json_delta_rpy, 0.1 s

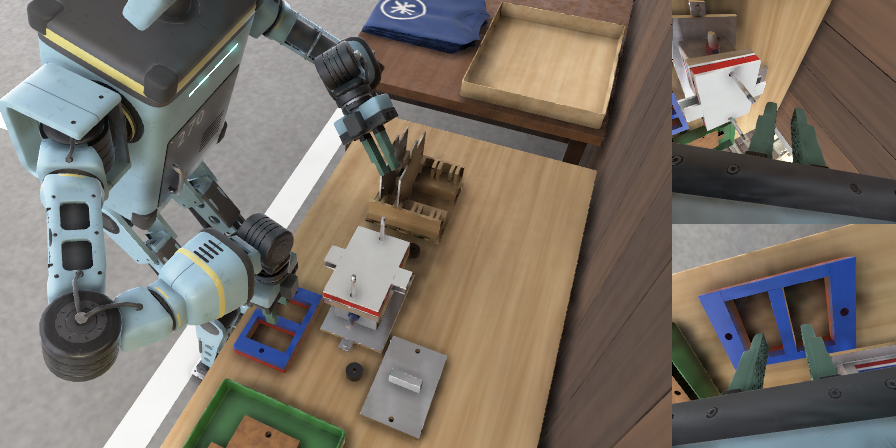R 367 -240 71, 0 -1 -100, 2 100 -1, 36. L 487 23 253, 66 -44 -61, 71 9 70, 17. Base. Camera 714 -720 1005, -27 59 -77, 92 39 -2

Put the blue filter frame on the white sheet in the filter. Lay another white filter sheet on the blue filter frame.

{"left": {"position": {"x": 1.2, "y": 24.8, "z": -2.2}, "rotation": {"roll": -0.4, "pitch": 6.2, "yaw": -1.0}, "grip": 0.16}}
